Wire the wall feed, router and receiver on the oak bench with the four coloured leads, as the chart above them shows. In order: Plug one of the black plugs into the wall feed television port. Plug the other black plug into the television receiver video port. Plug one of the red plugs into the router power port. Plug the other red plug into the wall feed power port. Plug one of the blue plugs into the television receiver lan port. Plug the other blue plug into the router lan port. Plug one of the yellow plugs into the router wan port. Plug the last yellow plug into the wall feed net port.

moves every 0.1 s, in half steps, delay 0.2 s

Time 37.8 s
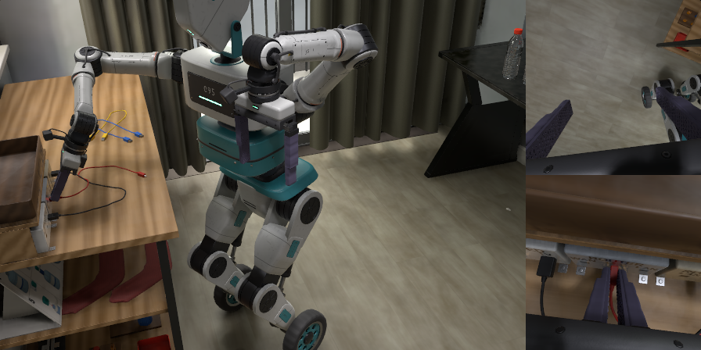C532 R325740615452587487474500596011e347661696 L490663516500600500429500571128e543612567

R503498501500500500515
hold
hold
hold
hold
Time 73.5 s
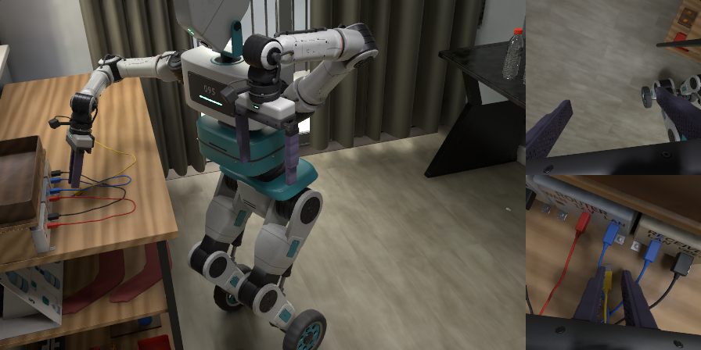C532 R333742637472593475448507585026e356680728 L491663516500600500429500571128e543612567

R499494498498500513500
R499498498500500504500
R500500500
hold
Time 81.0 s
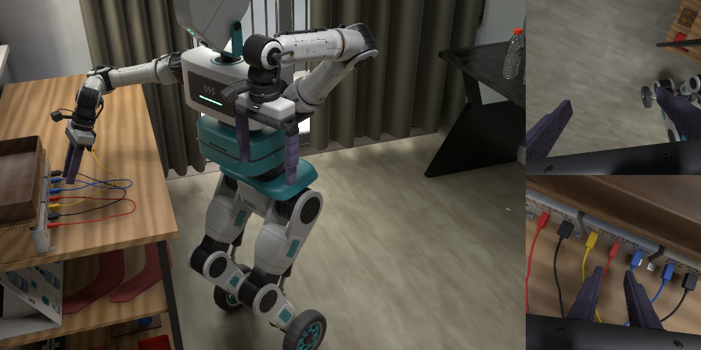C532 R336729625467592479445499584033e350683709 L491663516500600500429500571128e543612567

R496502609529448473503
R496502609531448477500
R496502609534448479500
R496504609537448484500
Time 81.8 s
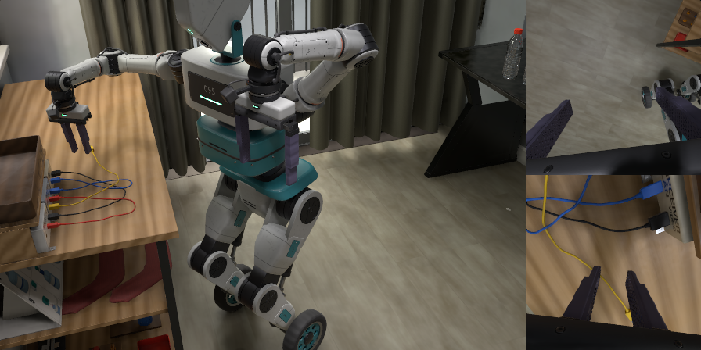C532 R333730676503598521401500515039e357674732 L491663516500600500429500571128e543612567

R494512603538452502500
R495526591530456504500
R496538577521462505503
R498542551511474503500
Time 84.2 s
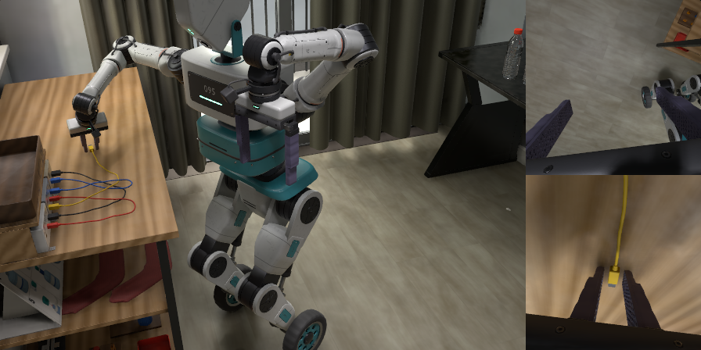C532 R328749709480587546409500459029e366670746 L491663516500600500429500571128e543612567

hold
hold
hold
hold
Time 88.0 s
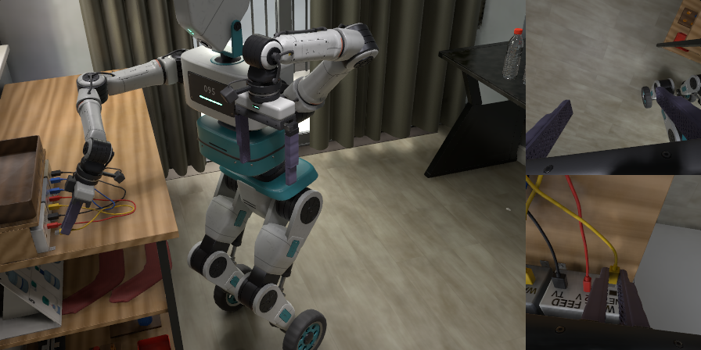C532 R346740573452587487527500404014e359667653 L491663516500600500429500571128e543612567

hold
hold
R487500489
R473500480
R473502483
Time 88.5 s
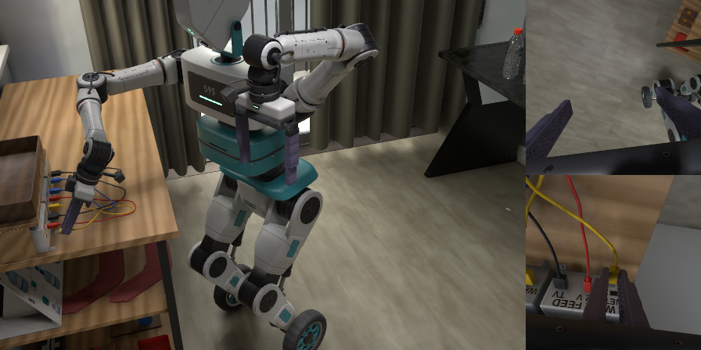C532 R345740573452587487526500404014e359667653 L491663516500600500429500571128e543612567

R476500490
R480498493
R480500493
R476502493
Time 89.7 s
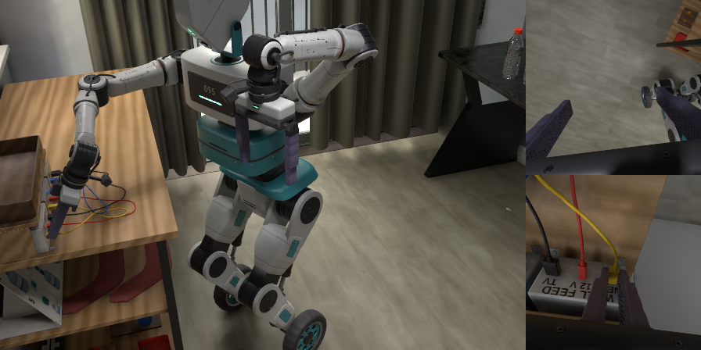C532 R337740569451586487526500404014e361668651 L491663516500600500429500571128e543612567

hold
R503500501499500498515
hold
R503500501502500499500
hold
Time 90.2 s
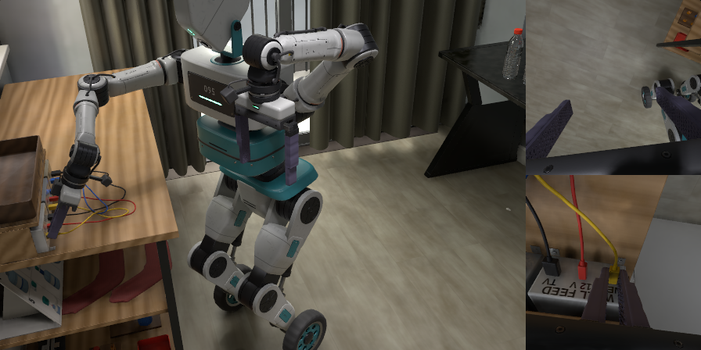C532 R337740569452587486526500404014e360668651 L491663516500600500429500571128e543612567

hold
R500500500
R503496501
R515478503
R530454509500500500504
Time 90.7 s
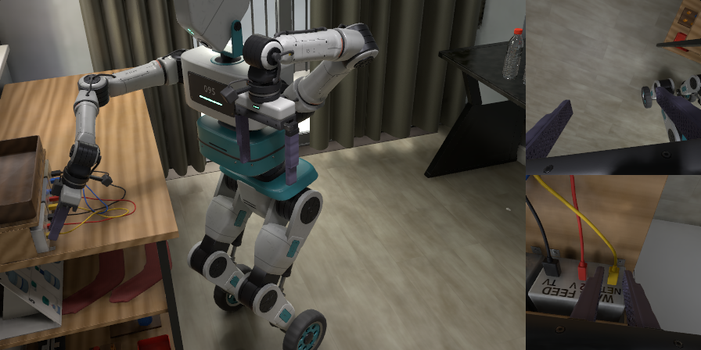C532 R338740569452587487527500404029e361668651 L491663516500600500429500571128e543612567

R545436512
R553428514500500500516
R559422516
R564422518500500500514
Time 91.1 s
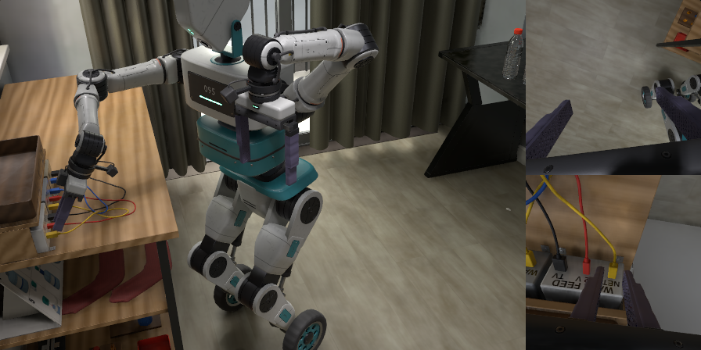C532 R344732571452587487527500404029e360663652 L491663516500600500429500571128e543612567

R564424518
R560432518502502499505
R547448511
R532466508
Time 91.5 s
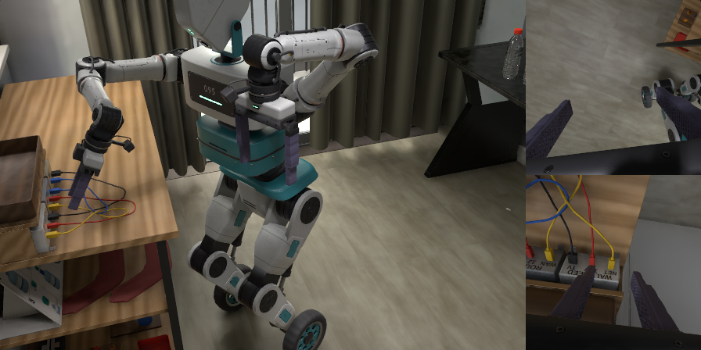C532 R359713575452586486527499404060e361652653 L491663516500600500429500571128e543612567

R516482505
hold
hold
hold
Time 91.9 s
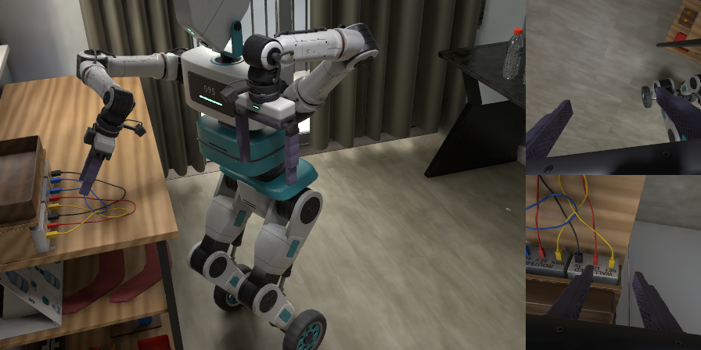C532 R365706577452587487526500404060e363649652 L491663516500600500429500571128e543612567

hold
hold
hold
hold
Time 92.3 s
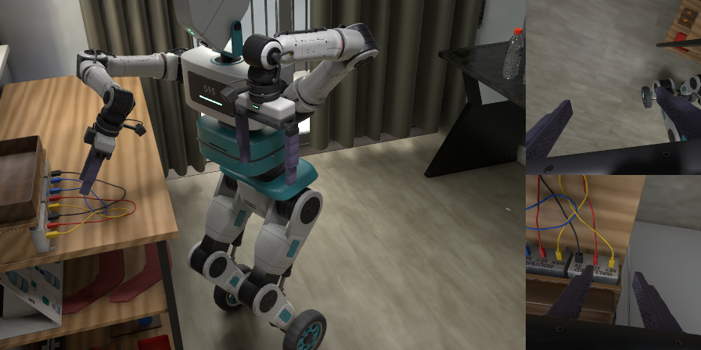C532 R365706577452587487526500403060e363649652 L491663516500600500429500571128e543612567

hold
hold
hold
hold
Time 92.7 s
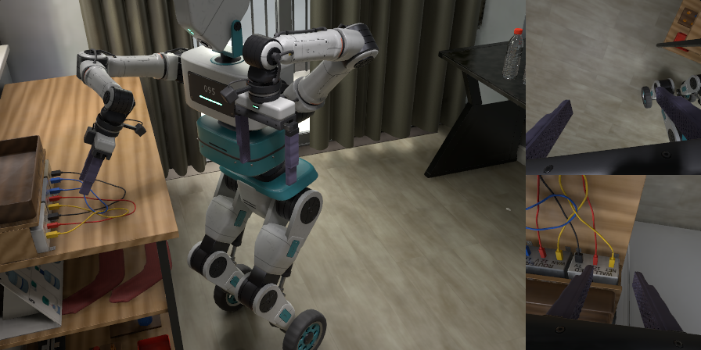C532 R365706576452587487526500403060e363649652 L491663516500600500429500571128e543612567

done
